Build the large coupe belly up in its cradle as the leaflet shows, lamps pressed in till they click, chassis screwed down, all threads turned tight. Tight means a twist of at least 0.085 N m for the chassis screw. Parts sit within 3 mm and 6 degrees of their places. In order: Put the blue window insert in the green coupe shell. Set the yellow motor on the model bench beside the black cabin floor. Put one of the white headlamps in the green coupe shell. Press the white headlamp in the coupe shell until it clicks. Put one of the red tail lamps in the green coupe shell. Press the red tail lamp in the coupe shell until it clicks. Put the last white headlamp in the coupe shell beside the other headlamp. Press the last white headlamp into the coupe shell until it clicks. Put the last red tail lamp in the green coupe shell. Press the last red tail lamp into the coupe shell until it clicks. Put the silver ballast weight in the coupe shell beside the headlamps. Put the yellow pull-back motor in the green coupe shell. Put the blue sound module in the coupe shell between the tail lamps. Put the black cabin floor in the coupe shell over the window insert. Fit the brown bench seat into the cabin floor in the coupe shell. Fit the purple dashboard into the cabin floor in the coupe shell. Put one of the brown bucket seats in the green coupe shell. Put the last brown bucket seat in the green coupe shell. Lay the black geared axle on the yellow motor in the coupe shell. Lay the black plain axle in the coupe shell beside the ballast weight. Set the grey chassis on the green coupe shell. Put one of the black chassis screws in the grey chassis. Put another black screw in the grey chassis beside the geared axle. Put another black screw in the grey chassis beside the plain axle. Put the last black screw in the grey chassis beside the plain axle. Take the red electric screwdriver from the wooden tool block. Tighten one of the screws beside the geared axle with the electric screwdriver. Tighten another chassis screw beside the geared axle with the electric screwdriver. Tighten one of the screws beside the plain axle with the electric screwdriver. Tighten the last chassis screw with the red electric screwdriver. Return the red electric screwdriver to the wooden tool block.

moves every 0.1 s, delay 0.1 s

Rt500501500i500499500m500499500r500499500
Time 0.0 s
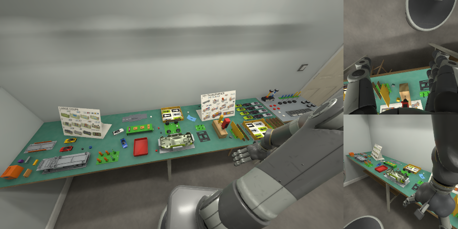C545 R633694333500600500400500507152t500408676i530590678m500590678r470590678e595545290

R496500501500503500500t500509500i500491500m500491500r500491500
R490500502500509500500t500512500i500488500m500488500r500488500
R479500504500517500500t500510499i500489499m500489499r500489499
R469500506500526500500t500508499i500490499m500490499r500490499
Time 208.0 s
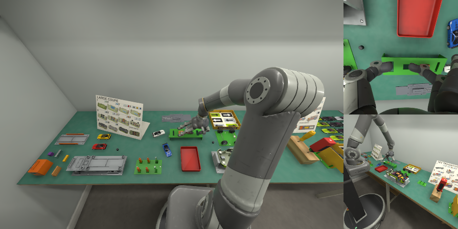C545 R539674378494600500400494500037t500468658i530624657m500529661r470625657e557539308

R453508522
R466509516
R480508509
R492504504501500500500
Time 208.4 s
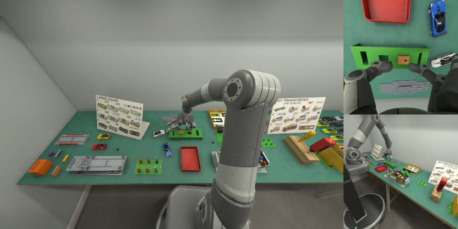C545 R521677386495600499400495500037t500468658i530624657m500529661r470625657e551544317

hold
R500500500
hold
hold
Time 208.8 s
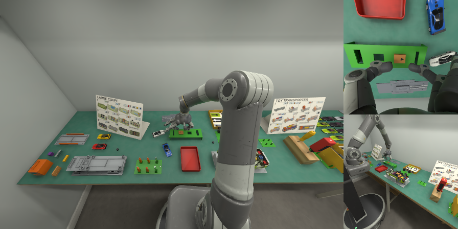C545 R520678387495600500400495500037t500468658i530624657m500529661r470625657e550544317

R500506500500499500500
R500514500
R500521500
R500524500
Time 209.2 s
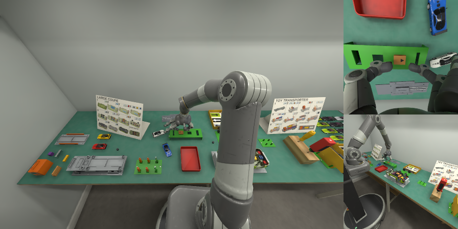C545 R520682387495600500400495499037t500468658i530624657m500529661r470625657e550547320

R500518500
R500510500
hold
hold
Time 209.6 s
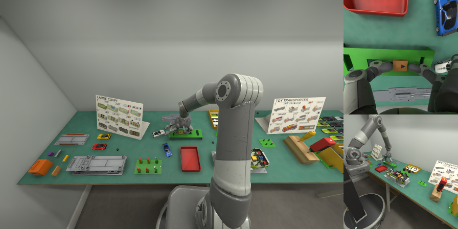C545 R520689387495600500400495499037t500468658i530624657m500529661r470625657e550550323

hold
Rt500505500m500495500
hold
Rt500505500m500494500
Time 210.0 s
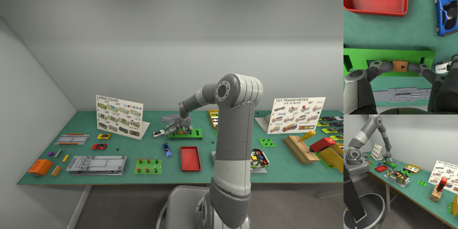C545 R520689387495600500400495499031t500471658i530624657m500526661r470625657e550549323

Rt500499500m500498500
Rt500501499i500499501m500495498r500498502
R500501500t500502498i500496504m500495497r500494505
Rt500503498i500494505m500494497r500494505
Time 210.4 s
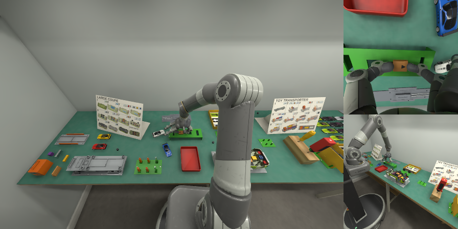C545 R520689387495600500400495499030t500471658i530623658m500524660r470623659e550549323

Ri500492506r500494505
Rt500504499i500493506m500493498r500493505
Ri500493505m500493497r500493505
Rt500505498i500492505m500492497r500493505
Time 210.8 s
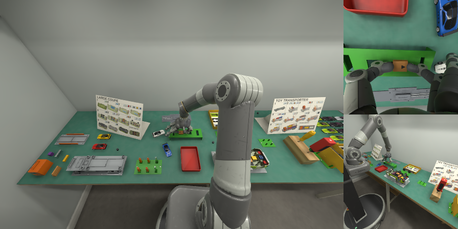C545 R520689387495600500400495499030t500471658i530616664m500524660r470615665e550549323

R500500500t500506498i500496503m500491496r500492505
R500494500i500493504m500490496r500493505
R500485500t500507497i500493504m500489495r500493504
R500472500m500488495r500494503
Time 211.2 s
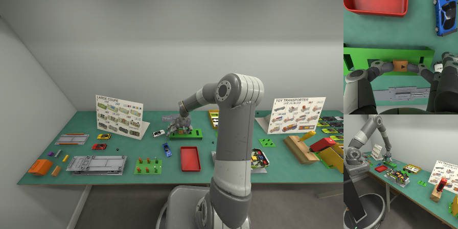C545 R520686387495600500400495499030t500471658i530605671m500524660r470606671e550548321

R500462500t500508497i500493503
R500458500i500493504m500487495r500494503
R501460500
R501470500i500496502m500487494r500495503
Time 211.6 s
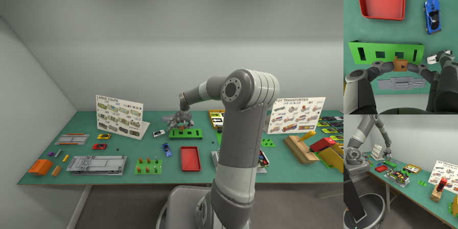C545 R520668387495600501400495499029t500471658i530598675m500524661r470599674e550541312

R500481500
R500491500
hold
hold
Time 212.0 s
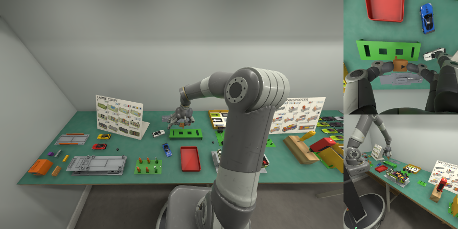C545 R520663387495600500400495499029t500471658i530596676m500524661r470596676e550539309

Rt500508496i500499501r500499500
hold
B494500501
B484500502
B472500504
B462500505
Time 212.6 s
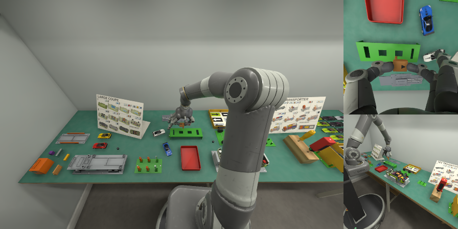C545 R520663387495600500400495499029t500471658i530595677m500524661r470595676e550539307

B453500507
B446500508
B440499509
B437499510
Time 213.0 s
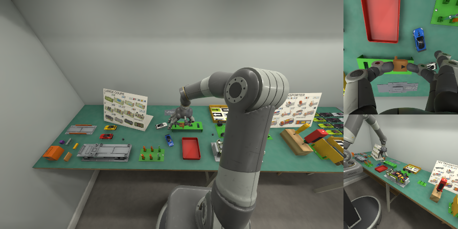C545 R520663387495600500400495499029t500471658i530595677m500524661r470595676e549539306

B436499508
B437500508
B440500508
B444500509
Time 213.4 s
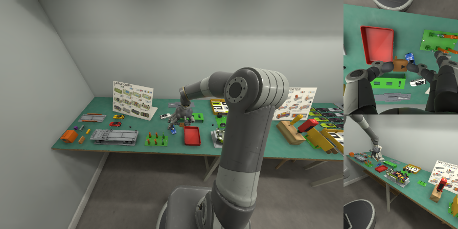C545 R520663387495600500400495499029t500471658i530595677m500524661r470595676e550539306

B452500508
B460500506
B471500505
B482500503
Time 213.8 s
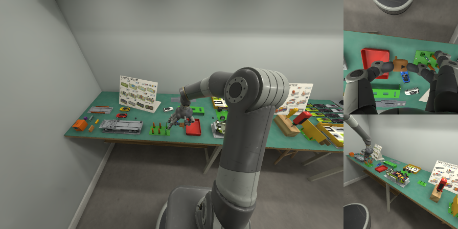C545 R520663387495600500400495499029t500471658i530595677m500524661r470595676e550539309

R500501502 B492500501
hold
hold
hold
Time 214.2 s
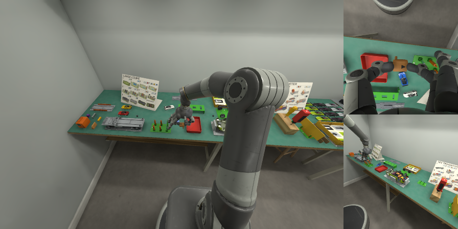C545 R520663387495600500400495499029t500471658i530595677m500524661r470595676e550539310

hold
R500493500
R501486500
R508478500
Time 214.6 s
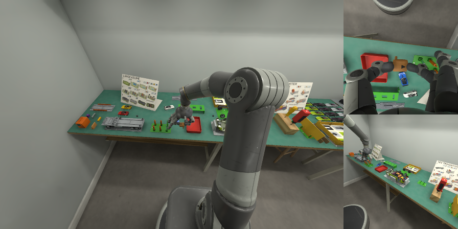C545 R520661387495600500400495499029t500471658i530595677m500524661r470595676e550538308

R517476501501500500500
R534483502502501501500
R550494503502501501500
R560502505502501501500
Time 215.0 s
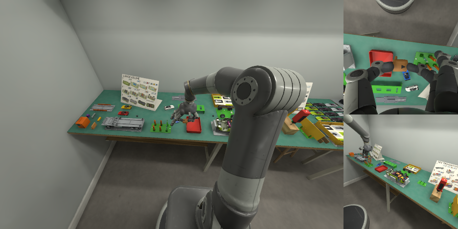C545 R531653388494600502400494500029t500471658i530595677m500524661r470595676e554535302

R564506505503502501500
R565507505503502501500
R565507504503502501500
R565507505504502501500
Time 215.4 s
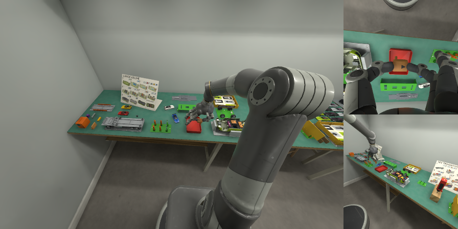C545 R559655390492599507400492502029t500471658i530595677m500524661r470595676e564536301

R564507505504501501500
R564507504503501500500
R564507504503502500500
R564507505504502500500
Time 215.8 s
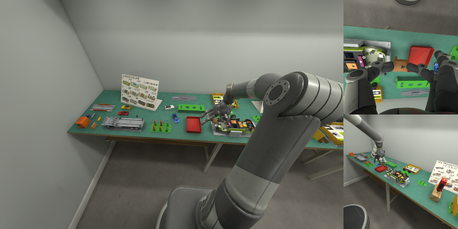C545 R585658392491599511400491503029t500471658i530595677m500524661r470595676e573540302

R565507505504502501500
R564508504504502501500
R562510504504502500500
R552514504503501500500
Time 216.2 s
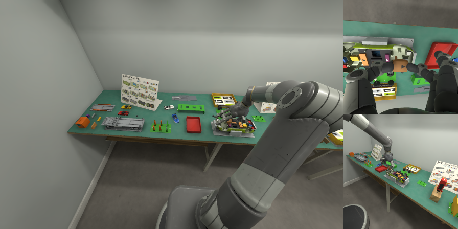C545 R617662395490598517401488506029t500471658i530595677m500524661r470595676e590549303

R539519503502501500500
R522519502
R508514501
R501507500501500499500
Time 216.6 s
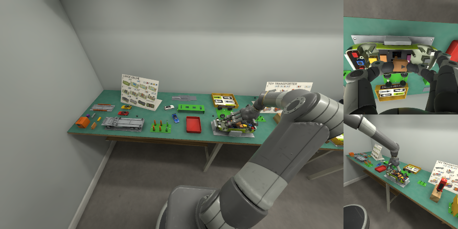C545 R631669396489598519401488506029t500471658i530595677m500524661r470595676e597556305

hold
hold
hold
hold
